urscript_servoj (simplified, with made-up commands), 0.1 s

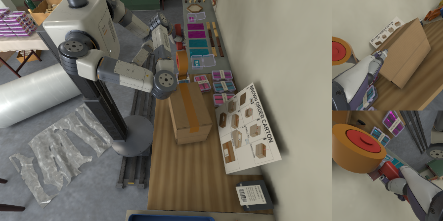R joints 69 9 -75 113 -147 81 99, 514 132 1201, 95 25 -18, -29 47 -83, 0, tips 49 70 102, 16 34 80, 5 31 78, -8 25 76, -17 24 75. L joints 40 17 -104 120 -24 -93 89, 346 -62 953, 35 -10 -93, -89 27 -37, 30, tips 56 -104 74, 27 -144 97, 4 -154 102, -18 -145 97, -40 -123 85. Torso joints 853. Base. Camera 433 -711 1719, -5 56 -82, 100 3 -5
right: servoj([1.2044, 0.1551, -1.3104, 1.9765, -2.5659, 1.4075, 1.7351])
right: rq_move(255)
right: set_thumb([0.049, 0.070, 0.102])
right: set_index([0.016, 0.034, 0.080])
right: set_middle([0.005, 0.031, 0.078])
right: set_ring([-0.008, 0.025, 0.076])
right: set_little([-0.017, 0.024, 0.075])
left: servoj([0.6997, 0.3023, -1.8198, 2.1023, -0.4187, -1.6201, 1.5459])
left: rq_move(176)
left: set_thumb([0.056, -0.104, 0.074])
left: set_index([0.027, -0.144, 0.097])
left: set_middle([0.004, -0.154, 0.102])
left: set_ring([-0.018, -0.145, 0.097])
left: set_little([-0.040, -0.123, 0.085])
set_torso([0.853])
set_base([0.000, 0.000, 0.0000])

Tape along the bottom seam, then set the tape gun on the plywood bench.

right: servoj([1.2510, 0.2377, -1.2099, 2.0320, -2.4330, 1.4176, 1.6983])
right: set_thumb([0.044, 0.085, 0.087])
right: set_index([0.015, 0.034, 0.077])
right: set_middle([0.006, 0.031, 0.076])
right: set_ring([-0.009, 0.025, 0.074])
right: set_little([-0.011, 0.024, 0.068])
left: servoj([0.6992, 0.3034, -1.8002, 2.0903, -0.3510, -1.6071, 1.5353])
left: rq_move(215)
left: set_thumb([0.055, -0.104, 0.075])
left: set_index([0.026, -0.138, 0.102])
left: set_middle([0.004, -0.138, 0.117])
left: set_ring([-0.017, -0.144, 0.098])
set_base([0.000, 0.000, 0.0001])
